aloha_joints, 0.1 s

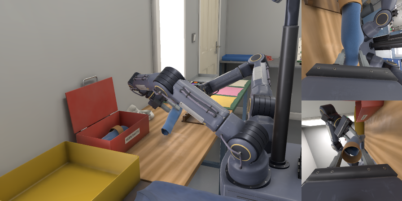R joints 74 44 61 105 33 71 -30, 411 -198 158, 9 100 0, 0 0 -100, 59. L joints -12 59 23 55 6 106 -61, 432 -49 140, -72 -29 -63, -70 30 65, 39. Torso joints 421. Camera -61 1112 560, 45 -85 -28, -89 -46 -4
[-0.215, 1.036, 0.399, 0.967, 0.101, 1.859, -1.061, 0.36, 1.297, 0.770, 1.057, 1.840, 0.570, 1.240, -0.515, 0.53, 0.421]

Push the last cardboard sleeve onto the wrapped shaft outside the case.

[-0.215, 1.037, 0.400, 0.964, 0.103, 1.862, -1.061, 0.27, 1.299, 0.761, 1.063, 1.840, 0.577, 1.243, -0.509, 0.52, 0.421]
